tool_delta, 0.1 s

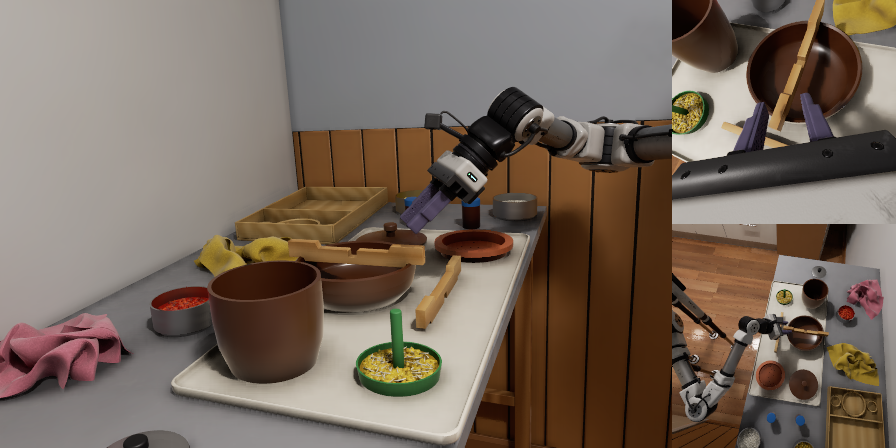R 102 244 881, -74 67 -7, -9 0 100, 40. Camera 375, -2 26 96, 100 8 0

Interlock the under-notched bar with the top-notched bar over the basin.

R493503489514500487500
